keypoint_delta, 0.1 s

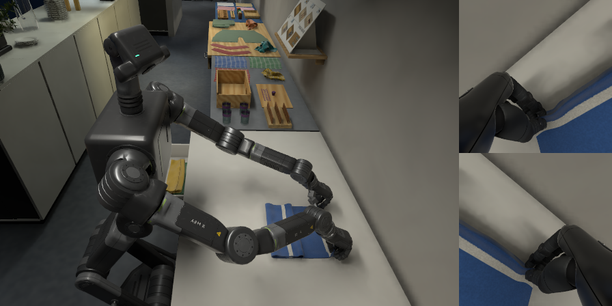R 420 905 623, 4 100 -1, 100 -4 4, 0, tips 15 38 125, 22 52 126, 5 51 125, -13 47 122, -28 49 109. L 416 906 826, 3 100 1, -100 3 -4, 0, tips 15 -36 125, 22 -50 126, 5 -52 125, -13 -47 122, -28 -49 109. Base. Camera 1731, 3 61 79, 100 -4 0

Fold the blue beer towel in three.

R491481500506501502506500502t505536481i497480490m500490495r500500500l500500500 L490482499514501500504500500t505462481i497520490m500510495r500500500l500499500
